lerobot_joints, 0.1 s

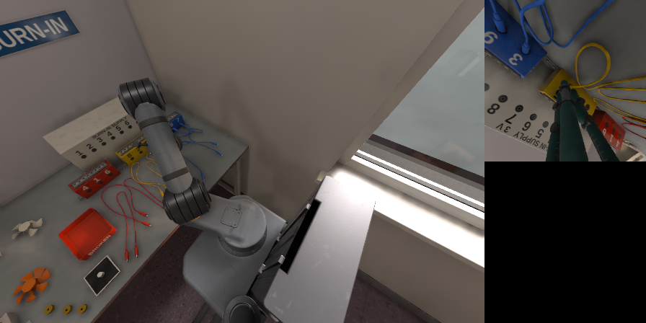R joints -17 44 45 132 137 60 -104, 697 -81 50, 81 -1 -59, -59 1 -81, 20. Torso joints 700. Base. Camera -18 110 723, 33 -47 -82, -82 -58 0
{"j1.pos": -17.2, "j2.pos": 44.0, "j3.pos": 45.2, "j4.pos": 131.6, "j5.pos": 136.7, "j6.pos": 59.8, "j7.pos": -104.1, "grip.pos": 16, "t1.pos": 699.8, "forward.pos": 0.0, "left.pos": 0.0, "turn_left.pos": 0.0}

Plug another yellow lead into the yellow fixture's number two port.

{"j1.pos": -16.5, "j2.pos": 45.7, "j3.pos": 41.4, "j4.pos": 136.1, "j5.pos": 132.9, "j6.pos": 60.4, "j7.pos": -104.7, "grip.pos": 18, "t1.pos": 699.8, "forward.pos": 0.0, "left.pos": 0.0, "turn_left.pos": 0.0}
